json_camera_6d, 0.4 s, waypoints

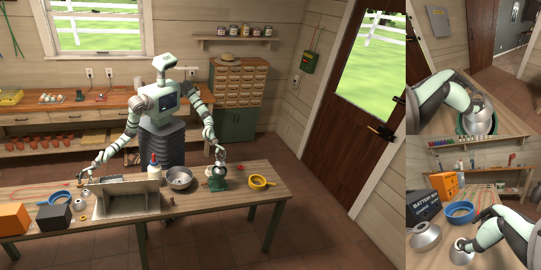R -807 318 1623, -2 96 -26, -100 -3 -4, 30, tips 13 10 104, 13 68 105, 5 37 62. L 122 170 1646, -8 98 -17, -100 -8 3, 15, tips 12 -20 104, 12 -58 105, 5 -37 53. Base. Camera 1274, 5 -84 -54
{"right": {"position": [-0.807, 0.318, 1.623], "rotation": [0.051, -0.262, -0.964, -0.999, -0.032, -0.044], "gripper": 0.030, "thumb": [0.013, 0.010, 0.104], "index": [0.013, 0.068, 0.105], "middle": [0.005, 0.037, 0.062]}, "left": {"position": [0.122, 0.170, 1.646], "rotation": [-0.016, -0.168, -0.986, -0.996, -0.079, 0.030], "gripper": 0.015, "thumb": [0.012, -0.020, 0.104], "index": [0.012, -0.058, 0.105], "middle": [0.005, -0.037, 0.053]}, "base": [0.000, 0.000, 0.000]}

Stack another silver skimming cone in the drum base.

{"right": {"position": [-0.806, 0.323, 1.625], "rotation": [0.047, -0.261, -0.964, -0.999, -0.036, -0.039], "gripper": 0.030, "thumb": [0.013, 0.010, 0.104], "index": [0.013, 0.068, 0.105], "middle": [0.005, 0.037, 0.061]}, "left": {"position": [0.122, 0.170, 1.646], "rotation": [-0.016, -0.168, -0.986, -0.996, -0.079, 0.030], "gripper": 0.000, "thumb": [0.013, -0.033, 0.101], "index": [0.014, -0.046, 0.102], "middle": [0.005, -0.038, 0.053]}, "base": [0.000, 0.000, 0.000]}
